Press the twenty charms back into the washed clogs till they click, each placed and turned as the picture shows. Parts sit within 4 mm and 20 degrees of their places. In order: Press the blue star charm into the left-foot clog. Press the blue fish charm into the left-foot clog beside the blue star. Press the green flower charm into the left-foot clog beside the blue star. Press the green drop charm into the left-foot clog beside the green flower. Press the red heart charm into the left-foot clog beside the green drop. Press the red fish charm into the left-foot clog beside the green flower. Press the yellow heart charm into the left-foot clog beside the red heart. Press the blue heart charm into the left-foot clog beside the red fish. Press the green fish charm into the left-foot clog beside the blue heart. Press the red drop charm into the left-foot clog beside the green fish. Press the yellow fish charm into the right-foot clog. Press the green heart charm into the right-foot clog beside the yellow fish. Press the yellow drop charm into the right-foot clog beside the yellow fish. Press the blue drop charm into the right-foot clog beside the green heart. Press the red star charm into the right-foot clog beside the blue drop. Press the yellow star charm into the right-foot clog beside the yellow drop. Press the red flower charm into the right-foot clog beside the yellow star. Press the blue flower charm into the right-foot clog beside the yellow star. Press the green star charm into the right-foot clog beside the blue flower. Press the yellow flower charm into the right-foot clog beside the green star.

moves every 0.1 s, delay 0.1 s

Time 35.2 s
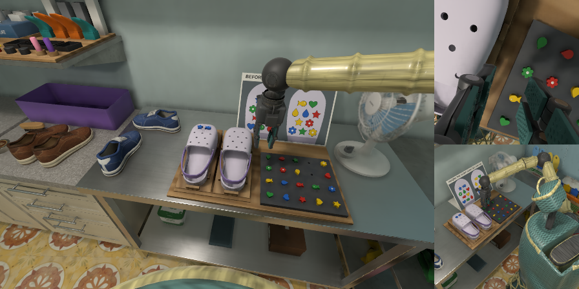C543 R545613374500600501600500493035e634528300

R520545491e516521496
R512543495500498500500e508520502
R504534497500498500500e503517505
R501524499e501512505
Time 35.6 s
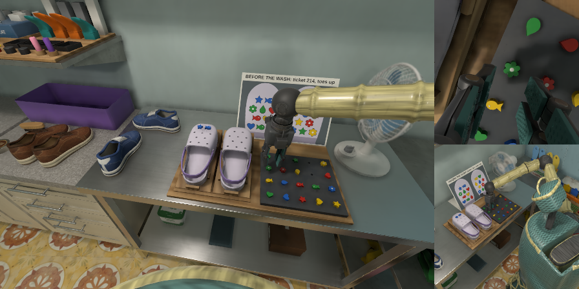C543 R551631371500600500600500496035e639537299

R500512500500499500500e500506503
R500504500e500502501
R499500500e499501501
hold
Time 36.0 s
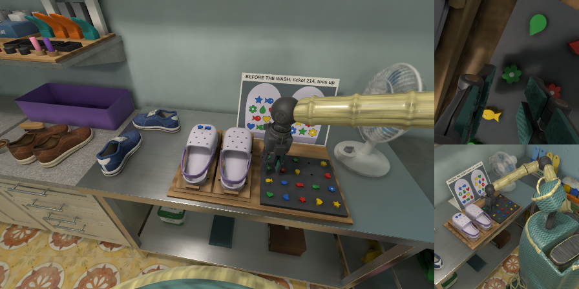C543 R551635371500600500600500497035e639538300

hold
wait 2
R500499501
hold
R500500500
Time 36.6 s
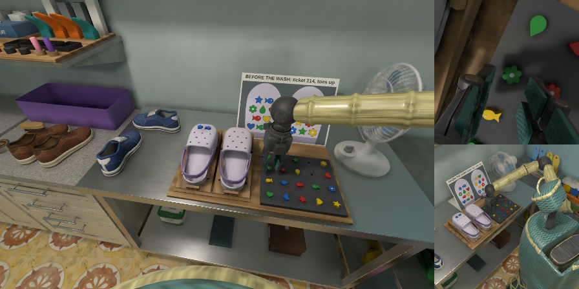C543 R551634372500600500600500497035e639538300

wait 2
R501509498
R502518497
R501517498
R500510500
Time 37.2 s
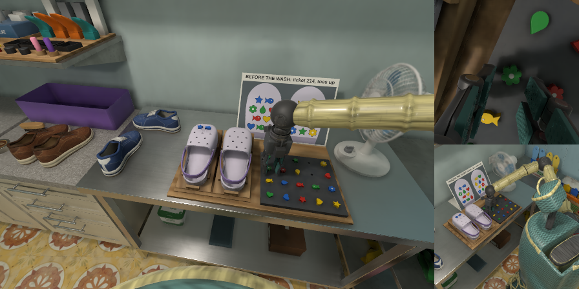C543 R552638371500600500600500497035e639540301

R499505500
hold
hold
hold
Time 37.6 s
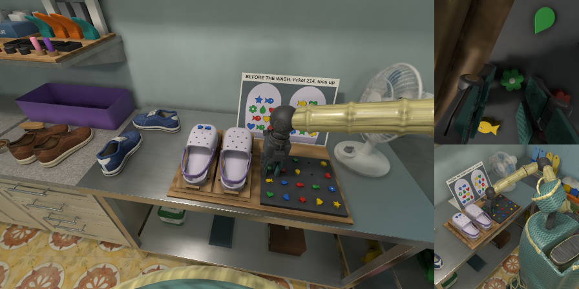C543 R551641371500600500600500497035e639541301

R500499500500501500482
Re501503500
hold
R500500500500500500494
R500494500
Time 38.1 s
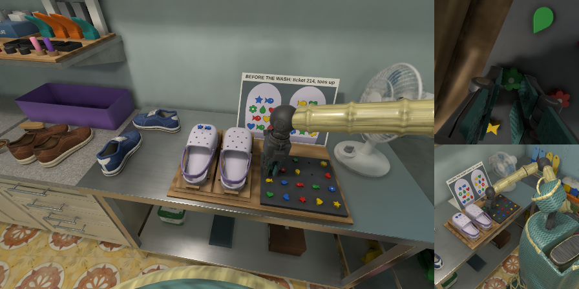C543 R551641371500600500600500496021e639542301

R500482500
R499468500e500484493
R497460500500501499500e499482493
R493455502500502499500e495479495
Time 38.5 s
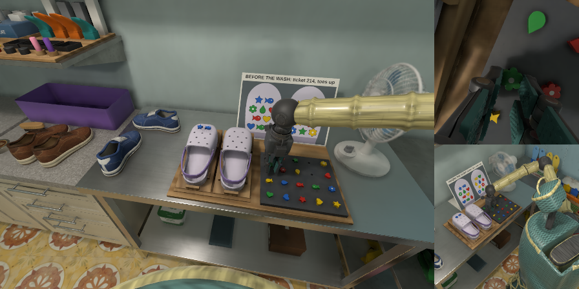C543 R551634371500600500600500496021e640537299

R486450505500502500500e490476497
R477452507499502500500e482476504
R466459509499503500500e474479512
R458468513500503500500e467482519
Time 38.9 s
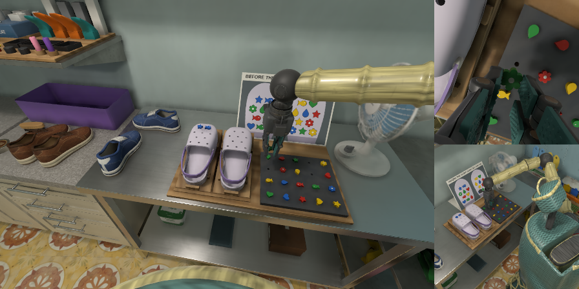C543 R544610373500600500600500492021e632525300

R452479514500502500500e463487523
R448487515500502500500e459492526
R447494515500502500500e457496527
R446498516501503500500e456499526
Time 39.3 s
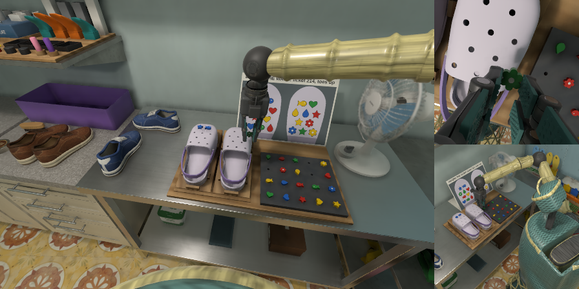C543 R523602380501600499599499489021e614521311

R445501516e454501525
R446503516501502501500e453503524
R446504516501503501500e453505522
R449505515e455507520
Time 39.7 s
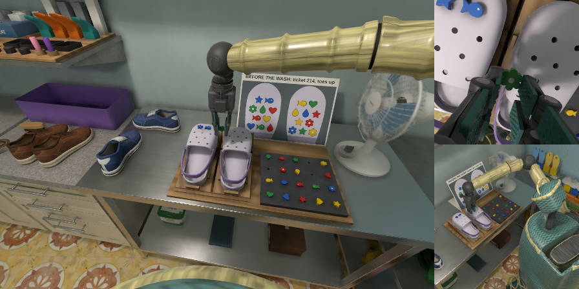C543 R502602386501600499599499486021e598522320

R454506513500502500500e457507517
R462506511e464507513
R471505508501501501500e474506509
R483502505501501501500e485504505
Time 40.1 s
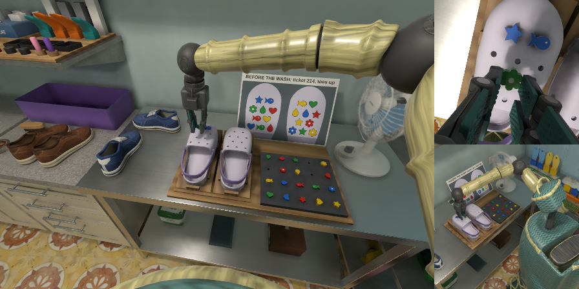C543 R480605392501600499598499482021e577525328

R493500502
hold
hold
R501505503
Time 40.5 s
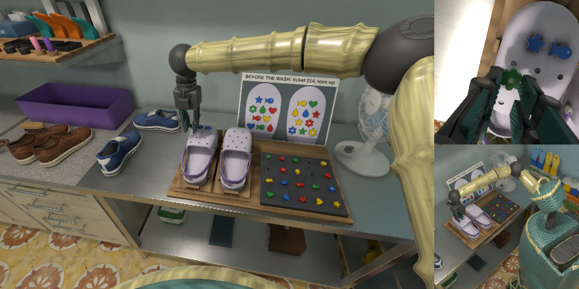C543 R477605393500600500598500481021e575526329

R502509506
R501512505
R501511502
R501509500
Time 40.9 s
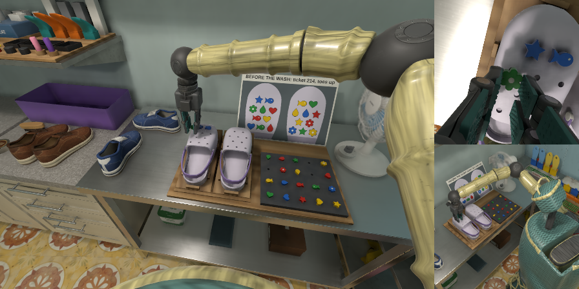C543 R477608395500600500598500481021e575528329

R501507500
R500504500
hold
hold
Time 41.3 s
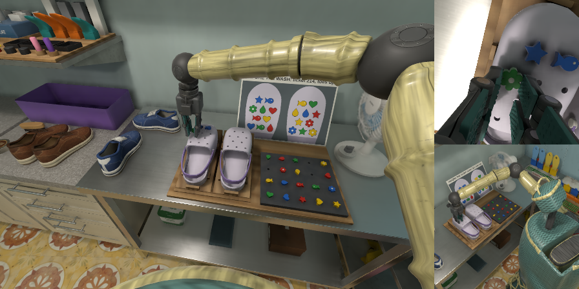C543 R478612395500600500598500481021e575529330

R499499499
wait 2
R500500500
R500500500500500500514
hold
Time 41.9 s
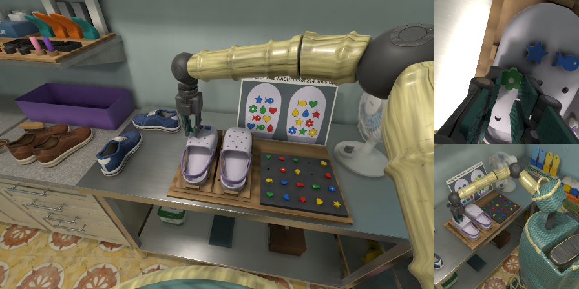C543 R478612395500600500598500482021e575529330

hold
hold
R500498498497499500500
R499495496491499502500
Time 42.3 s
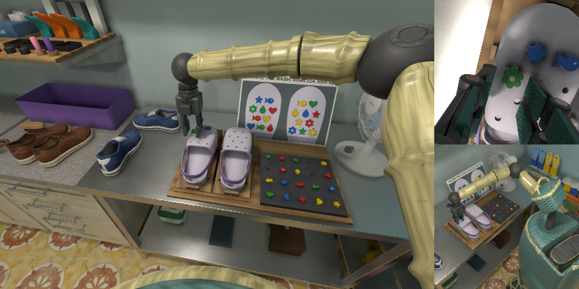C543 R478612395500600500598500481035e575529330

R499495497490500502500
R500497499
hold
hold
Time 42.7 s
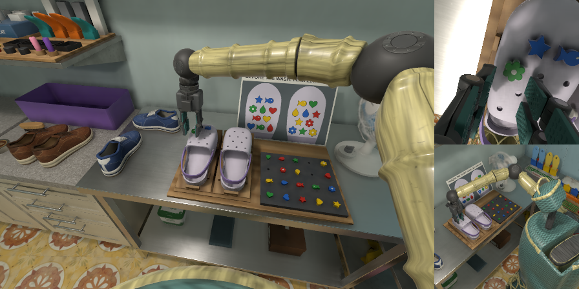C543 R477610394498599489598500482035e574532331

hold
hold
hold
R500501500
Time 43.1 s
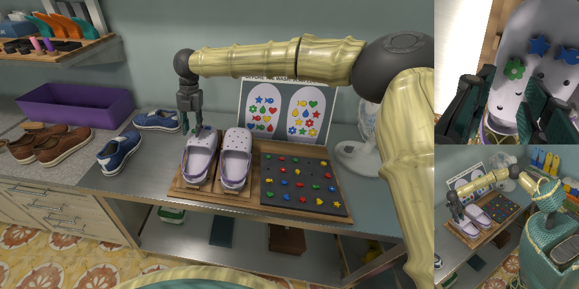C543 R477610394498599489598500482035e574532331

hold
hold
hold
hold
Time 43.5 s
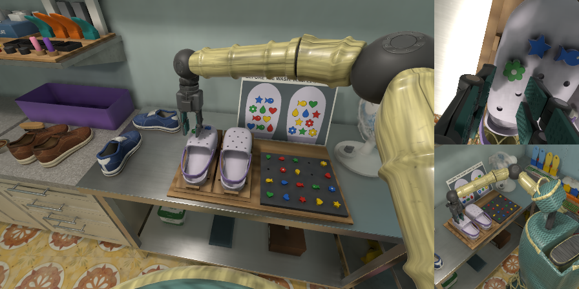C543 R477610394498599489598500482035e574532331

R500500499500500500465
Re502503501
hold
hold
R500499500
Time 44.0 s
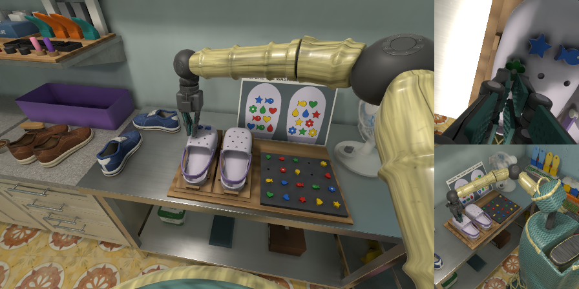C543 R477611394498599489598500482000e574533332

hold
R500503500
R501509500
R500513500
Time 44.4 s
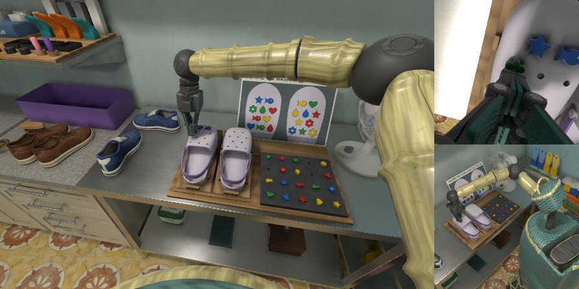C543 R477611394498599489598500482000e575533332

R500516500
R500511500
R501496501e500501500
R501489501e501499499
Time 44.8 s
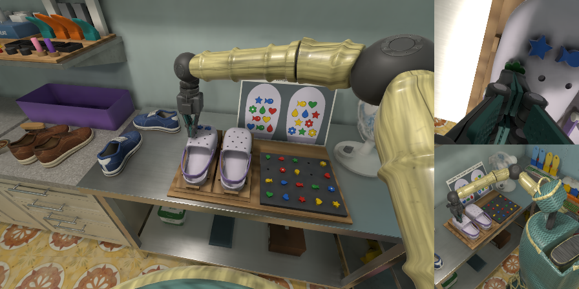C542 R477612395498600491598500482000e574533332

R500490500
hold
hold
hold
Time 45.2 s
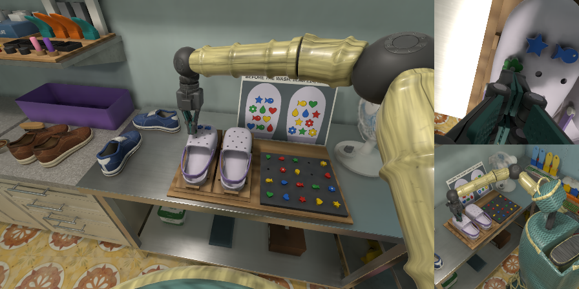C543 R478609394498599490598500482000e575532332

hold
hold
R500499499
hold
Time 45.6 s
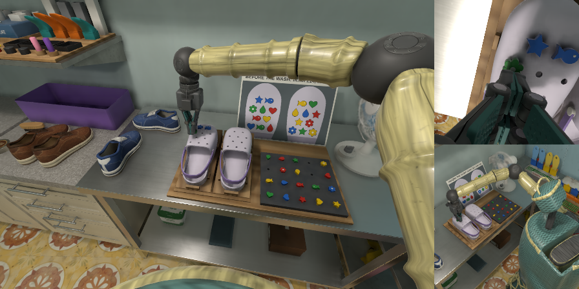C543 R478609394498599489598500482000e575532331

hold
R518495499506501499535
R538491497511502498500
R551488495508503499500e545480480
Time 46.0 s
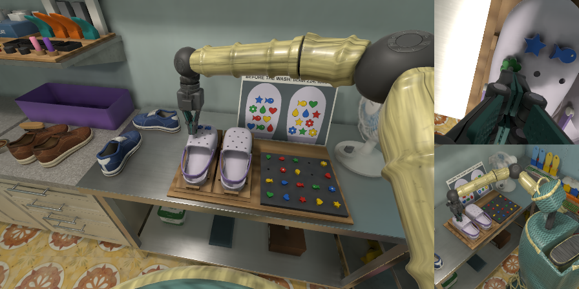C543 R483608393500600495598500481010e583526327

R555489495503503500500e546490481
R555491497500503500500e545494481
R554492496499503499500e543495480
R556492495500503499500e542497479
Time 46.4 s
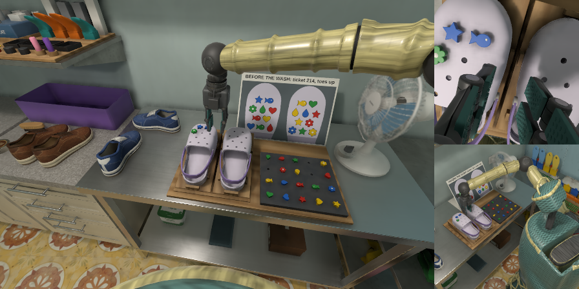C543 R506603391500600500597500477035e602523318

R557494495500503500500
R557500495499503500500
R555505496499503499500e537503478
R551514496500503499500e535510481
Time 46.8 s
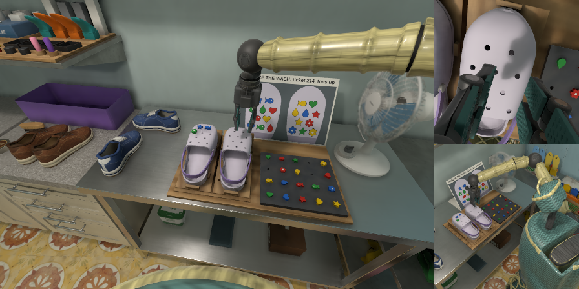C543 R528602390500600500596500473035e615522311

R547525496500503500500e532514484
R538537497499503500500e524518491
R527546497e517521497
R515548499500502499500e509521503
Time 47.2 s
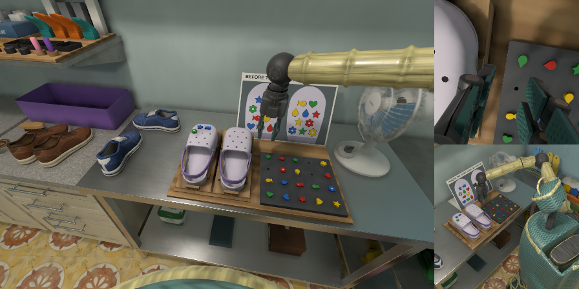C543 R548612388500600500595500468035e629528304

R507544500501503499500e504519506
R503534499e502516506
R501525499500501500500
R500512500
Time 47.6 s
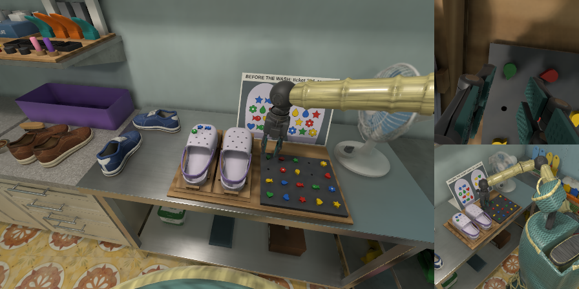C543 R553632387500600500594500465035e632538306

R498504500
hold
hold
R501509499500496500500
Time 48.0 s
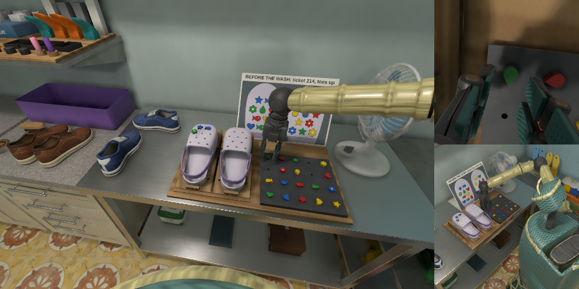C543 R553635387500600500594500465035e632538306

R501517498500492500500
R500517498
R499510500500498500500
R499504500
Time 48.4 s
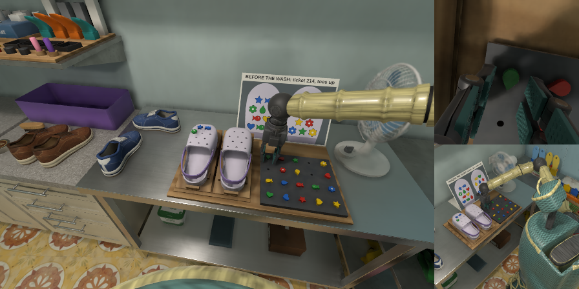C543 R553641387500600500596500472035e632541307

hold
hold
R500500500500500500478
hold
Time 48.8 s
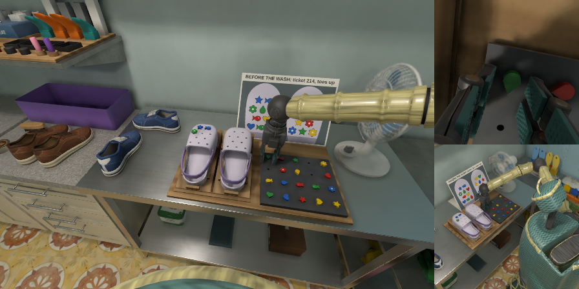C543 R553641387500600500596500472035e632541308

hold
hold
R500500500500500500494
hold
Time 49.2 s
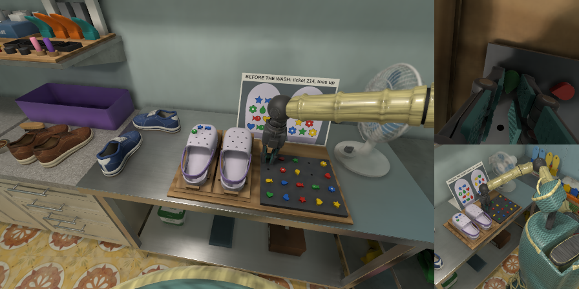C543 R553641387500600500596500472017e632541308

R500493500500500500494e502500498
R500481500e503494495
R499471500500508500500e500485494
R498467500500521500500e497478493
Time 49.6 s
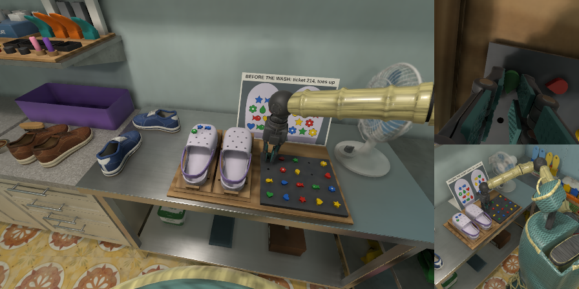C543 R553636387500600500596500471017e633540306

R497465500500531500500e495475493
R495463502500536500500e491472494
R492461503500539500500e487469495
R487461503499540500500e483469497
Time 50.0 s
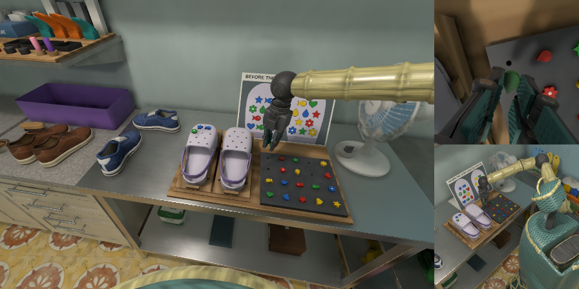C543 R552620387500600500572500430017e630529304

R481464504499540500500e478470500
R475470506500540500500e472472503
R470476508500540500500e468474506
R465482509500540500500e464477509
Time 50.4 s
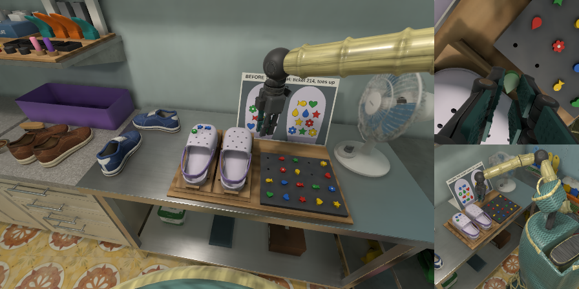C543 R543605389500600500519500402017e621516303

R461489509500540500500e460479511
R459494509500540500500e457482512
R459497510501540500500e456484511
R460500509501540500500e455486511
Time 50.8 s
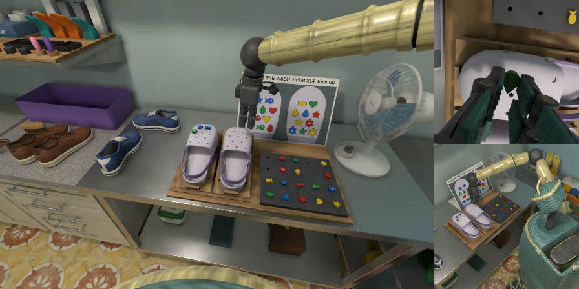C543 R526601394500600500459500409017e604507308

R460502509500540500500e454488510
R460504509500540500500e453490509
R460505510501540501500e453492507
R461505510501540501500e452493506
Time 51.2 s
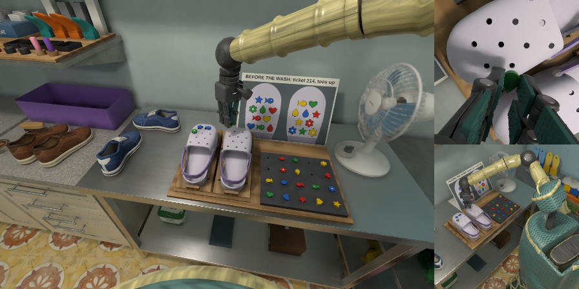C543 R508602398500600500414500449017e583502313

R463505508500538500500e453495505
R465505507500535500500e456497504
R471504506501529500500e464499503
R479503505501522500500e473499501
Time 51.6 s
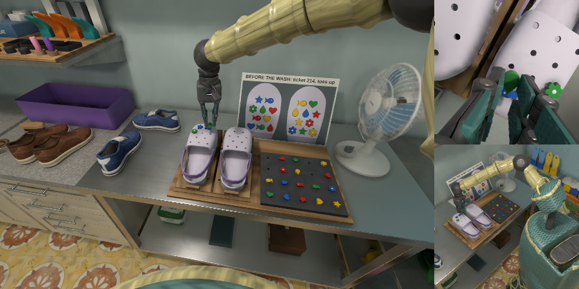C543 R492604402500600500400500501017e563499315

R487501503500514501500
hold
R500500500500501500500
hold
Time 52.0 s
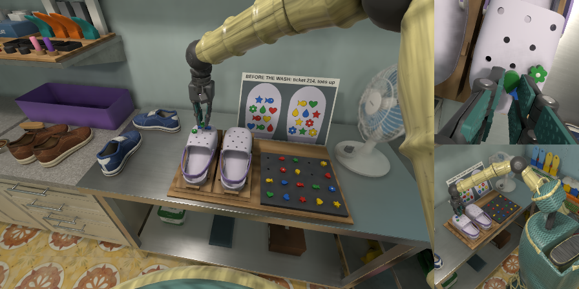C543 R488605403500600500402500518017e555499316

hold
R498505497
R497510495
R498512495
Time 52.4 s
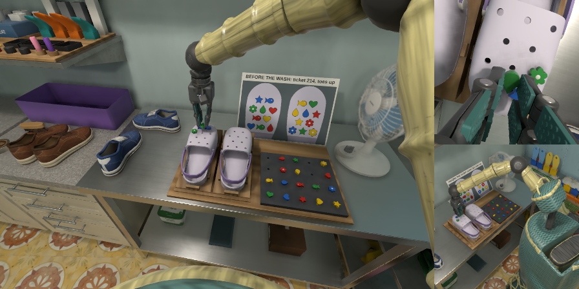C543 R487607402500600500402500518017e554500316

R499510498
R500509500
R500507500
hold
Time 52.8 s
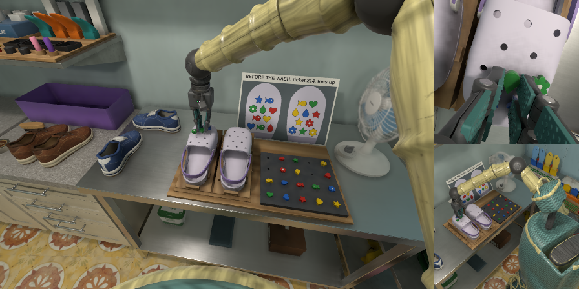C543 R487611401500600500402500518017e553501317

hold
R499500500500500500518
hold
hold
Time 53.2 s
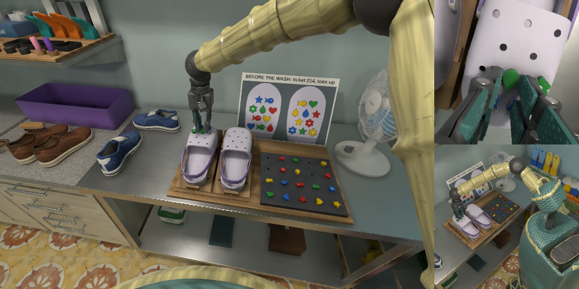C543 R487611401500600500402500518035e553501317

hold
R500500500501500500500
R501497503506500499500
R501495506511500498500
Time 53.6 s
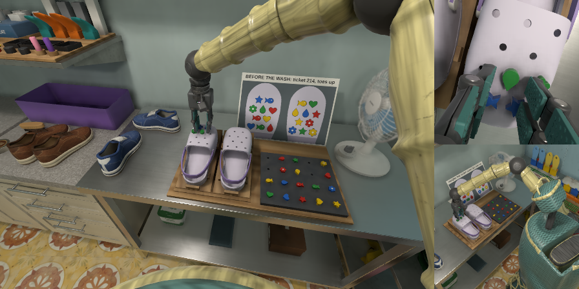C543 R487611402500600502402500518035e553501317

R501495504508500498500
hold
hold
R500501500
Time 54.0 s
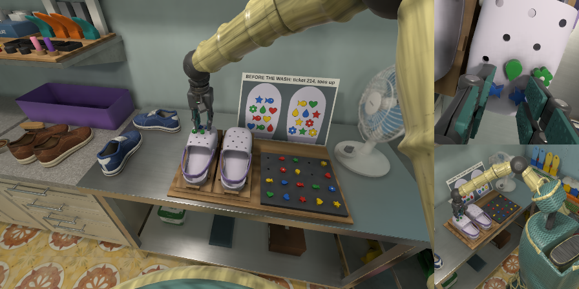C543 R487610403502599511402500518035e550496313

hold
hold
hold
R499500500
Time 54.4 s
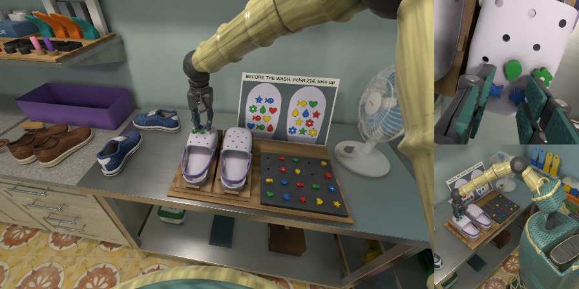C543 R487610403502599511402500518035e550496313

hold
hold
hold
hold
R500500500500500500465
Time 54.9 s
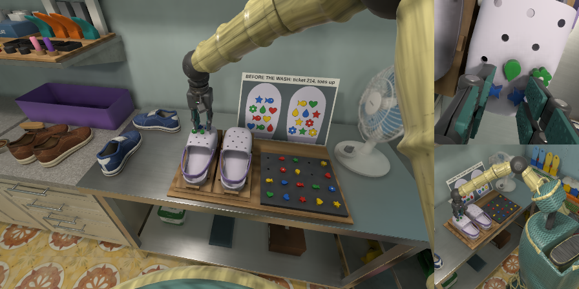C543 R487610403502599511402500518035e550496313

hold
hold
hold
hold
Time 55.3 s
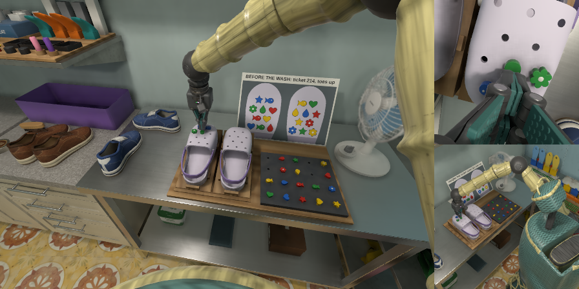C543 R487610403502599511402500518000e550496313

hold
R500503499
R500509499
R499513500e501506505
R499516500
